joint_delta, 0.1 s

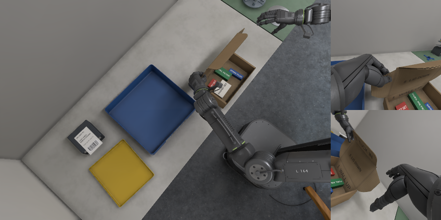R joints 31 59 -50 113 29 -26 34, 546 -180 1088, 41 24 -88, 76 44 48, 81, tips 16 -9 104, 18 89 104, 3 90 106, -11 91 102, -24 89 85. L joints 36 35 -34 73 81 -43 17, 630 172 1048, 0 -74 -67, -100 0 0, 0, tips 13 -33 104, 17 -43 105, 4 -43 105, -10 -42 102, -23 -41 92. Torso joints 909. Base. Camera 493 603 1986, 16 -21 -96, -77 -64 1

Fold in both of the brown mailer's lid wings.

R510499494485531506504485t497513500i500489501m500488499r500488500l501491505 L500498499498500500500500t501500500i500501500m500501500r500501500l500501500 B500500500
